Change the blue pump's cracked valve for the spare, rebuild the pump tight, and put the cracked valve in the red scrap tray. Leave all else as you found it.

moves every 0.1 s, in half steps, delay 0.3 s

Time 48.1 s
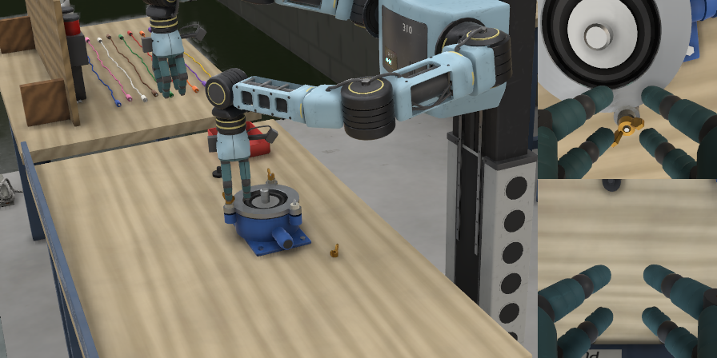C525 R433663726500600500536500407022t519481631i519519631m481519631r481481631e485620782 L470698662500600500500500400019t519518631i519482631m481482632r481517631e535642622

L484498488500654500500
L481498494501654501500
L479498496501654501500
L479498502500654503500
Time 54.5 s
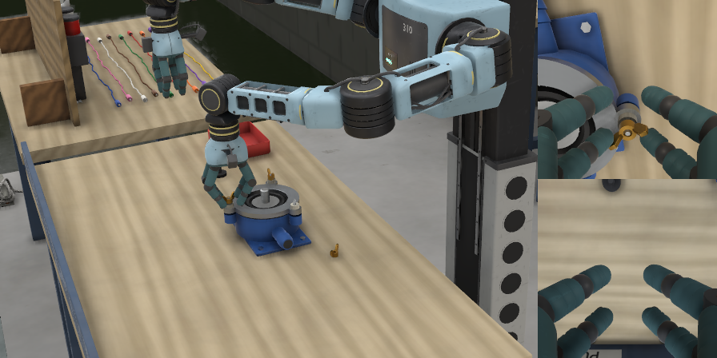C525 R433663726500600500536500407022t519481631i519519631m481519631r481481631e485620782 L467700658499600500409499459019t519518631i519482631m481481631r481518631e535642622

L513498521501346499500
L506498522501346499500
L503498520500362500500m500502499
L502492507500444500500
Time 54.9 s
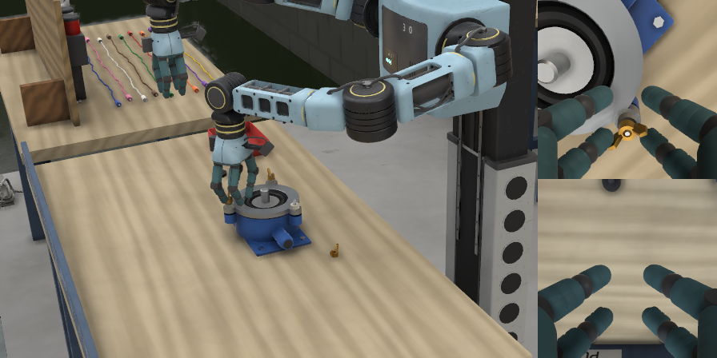C525 R433663726500600500536500407022t519481631i519519631m481519631r481481631e485620782 L470700661500600500465500406019t519518631i519482631m481481631r481518631e536643621

L504484493500538500500r500500499
L504478481500610500500
L501478476500640500500m500501500
L494484478500648500500m500500501r500500501
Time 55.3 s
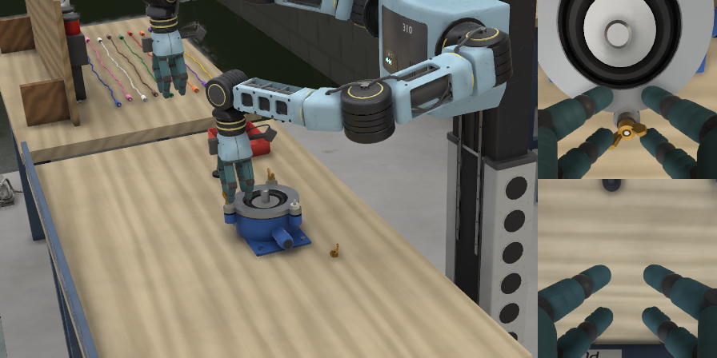C525 R433663726500600500536500407022t519481631i519519631m481519631r481481631e485620782 L470699664500600500525500403019t519518631i519482631m481482631r481518631e535644622

L490488482500650500500
L485494486500650500500m500499500
L483496492500650500500
L483498498500650500500
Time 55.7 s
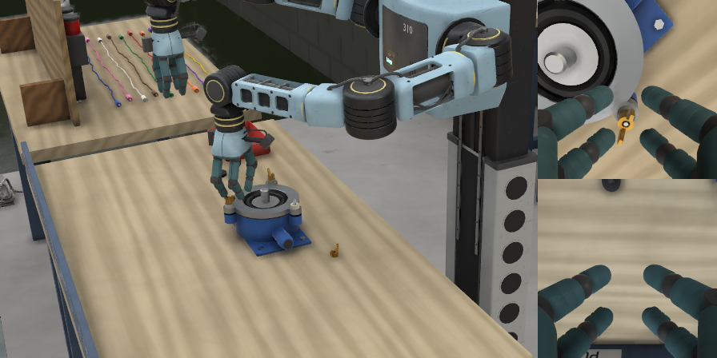C525 R433663726500600500536500407022t519481631i519519631m481519631r481481631e485620782 L469696659501600500441500420019t519518631i519482631m481483631r481518631e535641621

L483498501500650503500
L487500505500650503500
L487500507501648501500
L493500510500648500500
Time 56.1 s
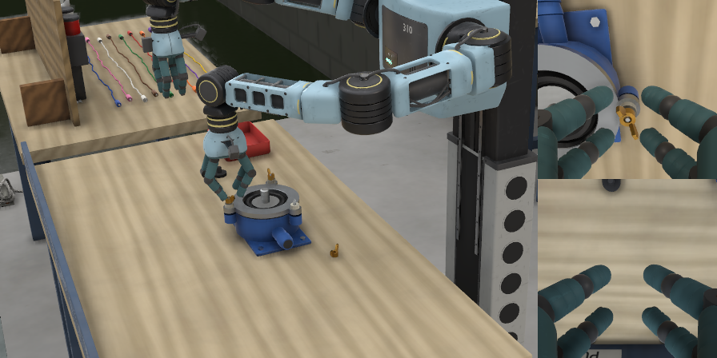C525 R433663726500600500536500407022t519481631i519519631m481519631r481481631e485620782 L465696659501600500400501494019t519518631i519482631m481482631r481518632e534640624

L495498511500650500500
L499498513500650503500
L502498513500650503500
L506498511501648501500
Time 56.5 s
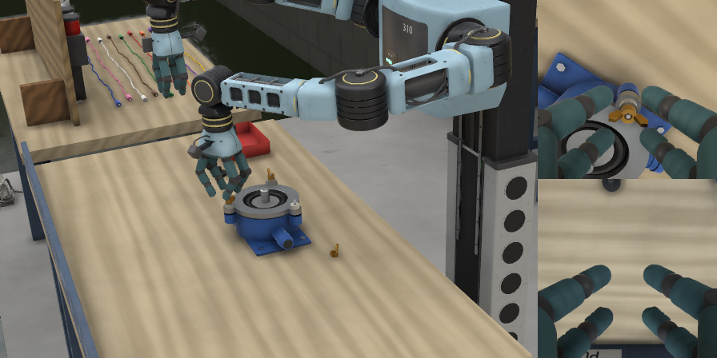C525 R433663726500600500536500407022t519481631i519519631m481519631r481481631e485620782 L463696660501600500431501573019t519518631i519482631m481482631r481518632e532639626

L507500510500650500500
L509506508500650500500
L507514507500642500500
L506520505500600500500
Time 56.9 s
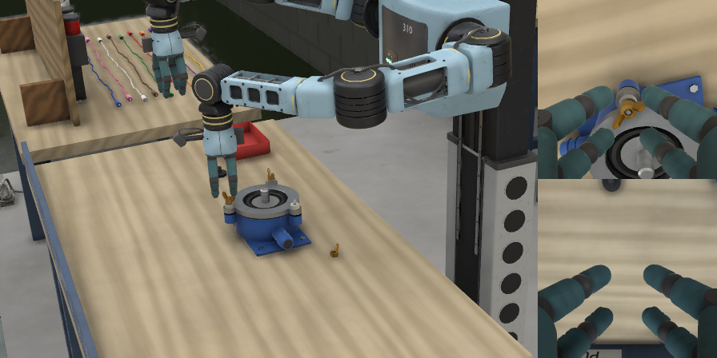C525 R433663726500600500536500407022t519481631i519519631m481519631r481481631e485620782 L463696662500600500511500599019t519518631i519482631m481482631r481518632e532639627

L504522501500554500500
L503516500
hold
hold
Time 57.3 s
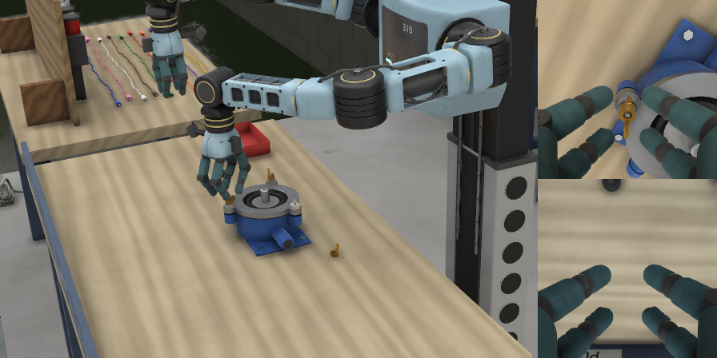C525 R433663726500600500536500407022t519481631i519519631m481519631r481481631e485620782 L464699663500600500569500572019t519518631i519482631m481482631r481518632e532640627

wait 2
Lt500495500i500504500m500504500r500494499
hold
Lt500495500i500504500m500504500r500494499
Lt500495500i500504500m500504500r500495500
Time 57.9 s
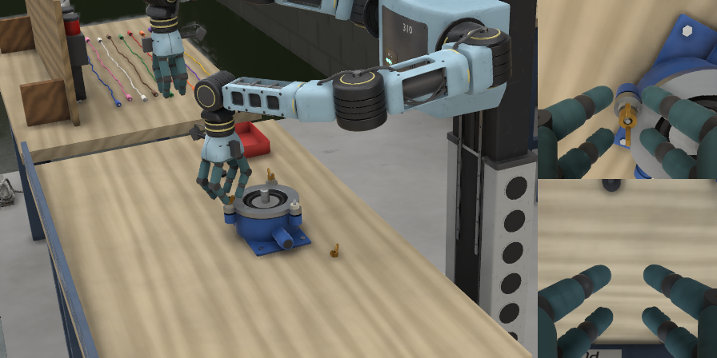C525 R433663726500600500536500407022t519481631i519519631m481519631r481481631e485620782 L464700663500600500571500571019t519517631i519482631m481482631r481518632e532640627

Lt500495500i500504500m500504500r500496500
Lt500495500i500504500m500504500r500496500
Lt500495500i500504500m500504500r500495500
Lt500496500i500504500m500504500r500501500
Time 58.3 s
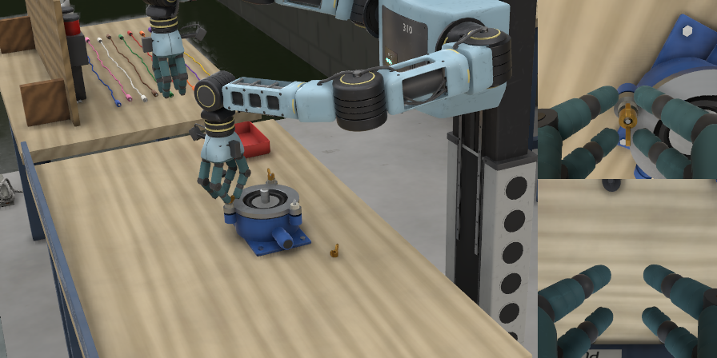C525 R433663726500600500536500407022t519481631i519519631m481519631r481481631e485620782 L464700663500600500570500571008t519511631i519487631m481487631r481511631e532640627

L503500497501474501500i500504500m500504500r500501500
L501500496501428501500i500504500m500505500
L500500494501384501500i500501500m500501500r500498500
L501498493500360500500t500488494i500517491m500518491r500481491
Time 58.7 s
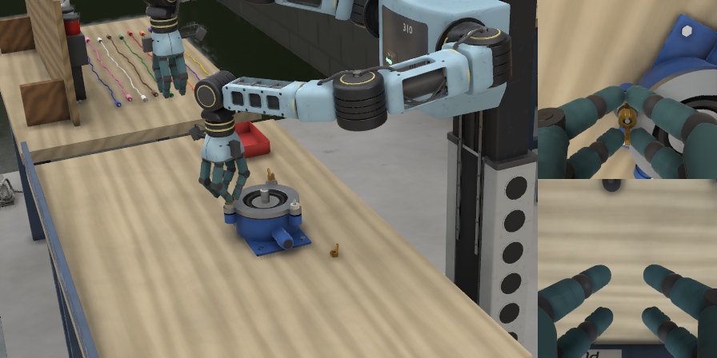C525 R433663726500600500536500407022t519481631i519519631m481519631r481481631e485620782 L464700664500600500570500571000t519506631i519491631m481491631r481509631e532640627

L504498493500350500500t500477486i500532478m500533477r500466478
L505498494500350500500t500471478i500540465m500542464r500460465
R503498500 L507498493500350500500t500473479r500461466
L507498493500350500500i500539466
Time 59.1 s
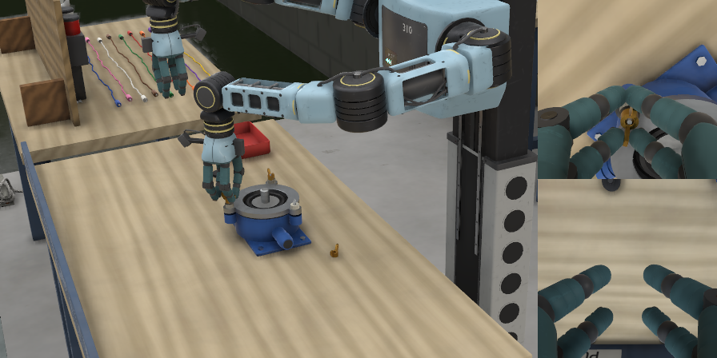C525 R433664726500600500536500407022t519481631i519519631m481519631r481481631e485620782 L463700662500600500514500599000t519504631i519493631m481492631r481507631e532641627

L510496493500348500500t500474481m500540465r500462467
L510496495500348500500
L510496495500350500500
L511496497500350500500
